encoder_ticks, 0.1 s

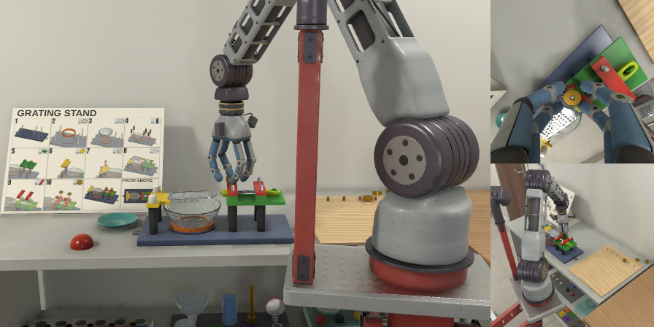R joints -48 27 110 0 43 168, 618 380 971, 0 0 -100, -50 -87 0, 22, tips 18 -18 146, 18 20 147, -18 18 146, -18 -23 147. Torso joints 428. Base. Camera -589 170 1281, 96 14 -22, 15 -99 0
1502,2350,3300,2045,2543,3961,22,18,-18,146,18,20,147,-18,18,146,-18,-23,147,428,0,0,2048

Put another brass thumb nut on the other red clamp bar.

1502,2350,3300,2045,2544,3961,20,18,-19,146,18,19,147,-18,19,147,-18,-21,147,428,0,0,2048
